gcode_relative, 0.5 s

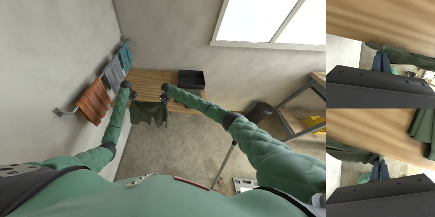R 815 47 906, 15 0 -99, 49 -87 7, 4. L 816 368 905, 15 -1 -99, 0 -100 1, 4. Base. Head 6 52. Camera 142 10 1685, 61 6 -79, 10 -100 0

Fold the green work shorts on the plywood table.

T1 G91 G1 X2.7 Y0.0 Z-2.2 A0.0 B0.0 C0.0 S0.0
T2 G91 G1 X2.9 Y-0.5 Z-2.0 A-0.2 B0.4 C-0.3 S5.6
